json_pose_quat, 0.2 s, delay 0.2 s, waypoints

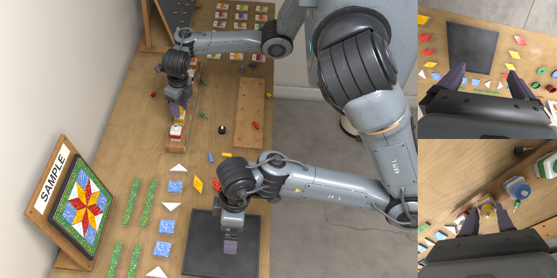R 435 -225 93, 1 0 -100, -41 -91 0, 40. L 220 290 209, 0 0 -100, 0 100 0, 94. Base. Camera 218 822 1119, 7 -67 -74, -99 -11 0
{"right": {"position": [0.435, -0.225, 0.093], "rotation": [0.001, 0.978, -0.208, 0.005], "gripper": 0.040}, "left": {"position": [0.220, 0.290, 0.209], "rotation": [0.000, 0.000, -1.000, 0.000], "gripper": 0.094}, "base": [0.000, 0.000, 0.000]}

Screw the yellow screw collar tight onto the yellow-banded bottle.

{"right": {"position": [0.436, -0.226, 0.094], "rotation": [-0.002, 0.968, 0.252, 0.004]}, "base": [-0.001, 0.000, 0.000]}
